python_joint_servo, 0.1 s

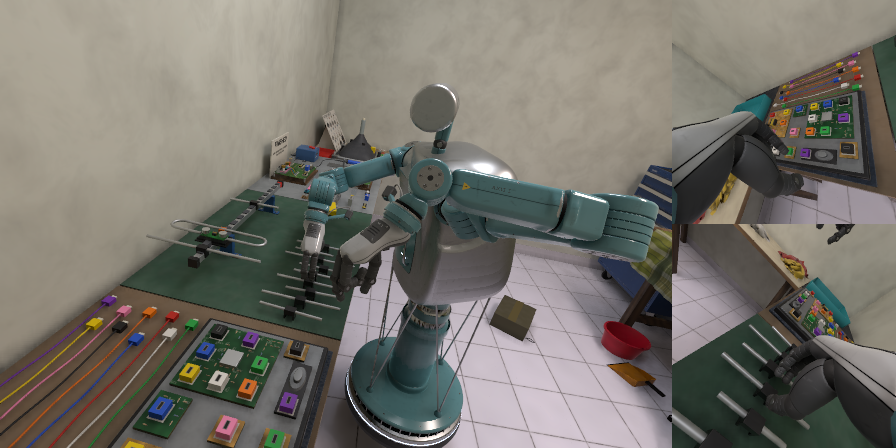R joints 80 0 -75 91 60 -69 9, 445 159 835, 0 -1 -100, 24 97 -1, 27, tips 15 26 124, 24 68 125, 6 68 125. L joints 61 120 -33 131 86 -68 58, 385 471 1016, 0 0 -100, -86 -50 0, 21, tips 15 -22 124, 15 -72 125, 7 -43 74. Torso joints 192. Base. Camera 490 955 1376, -11 -89 -44, -99 5 14
right.servo_j([1.388, 0.000, -1.300, 1.590, 1.042, -1.196, 0.152])
right.gripper.move(0.027)
right.move_thumb(0.015, 0.026, 0.124)
right.move_index(0.024, 0.068, 0.125)
right.move_middle(0.006, 0.068, 0.125)
left.servo_j([1.066, 2.097, -0.584, 2.294, 1.501, -1.184, 1.009])
left.gripper.move(0.021)
left.move_thumb(0.015, -0.022, 0.124)
left.move_index(0.015, -0.072, 0.125)
left.move_middle(0.007, -0.043, 0.074)
torso.move(0.192)
base.move(0.000, 0.000, 0.000)

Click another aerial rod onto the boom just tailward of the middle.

right.servo_j([1.382, 0.000, -1.302, 1.590, 1.036, -1.189, 0.153])
right.move_thumb(0.016, 0.025, 0.124)
right.move_middle(0.006, 0.067, 0.126)
left.move_index(0.015, -0.072, 0.126)
